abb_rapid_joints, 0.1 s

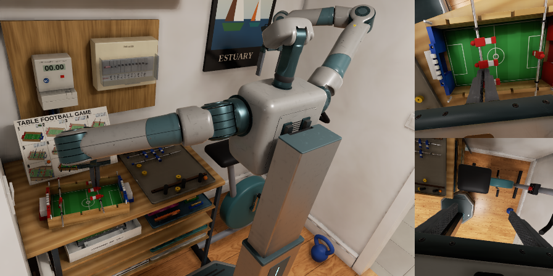R joints -15 130 22 117 127 -75 35, 461 -386 1377, 0 0 -100, 0 -100 0, 128. L joints 60 69 -90 96 75 -63 23, 507 501 923, 0 -1 -100, 14 99 -1, 5. Torso joints 917. Base. Camera -569 806 1903, 65 -54 -53, -57 -81 14
T_ROB_R: MoveAbsJ [-14.8,130.5,21.9,116.9,126.6,-75.4,35.3], vmax, fine, tool0;
T_ROB_R: g_MoveTo 128.0;
T_ROB_L: MoveAbsJ [60.2,68.7,-89.9,96.1,75.4,-63.5,22.7], vmax, fine, tool0;
T_ROB_L: g_MoveTo 5.0;
Set_torso [916.8];
Set_base [0.0,0.0,0.0];

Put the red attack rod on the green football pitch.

T_ROB_L: MoveAbsJ [59.5,68.7,-90.2,94.9,75.2,-62.3,19.6], vmax, fine, tool0;
T_ROB_L: g_MoveTo 0.0;
Set_base [0.0,0.1,0.0];
